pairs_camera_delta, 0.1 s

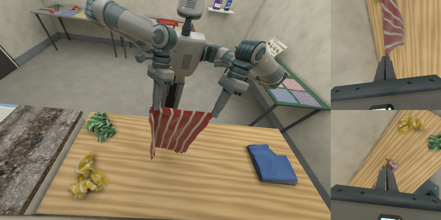R -41 -14 524, -14 87 48, -49 -48 73, 4. L 217 18 536, -28 84 47, 3 -48 88, 2. Base. Camera 1752, 11 -63 -77

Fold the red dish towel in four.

R: position x=-3 y=+0 z=+0 rotation rx=-1.5 ry=+10.4 rz=+6.9 grip=+2 | L: position x=+3 y=+1 z=+0 rotation rx=+0.0 ry=+0.1 rz=-0.6 grip=-2 | base forward=+0 left=+0 turn_left=+0.0
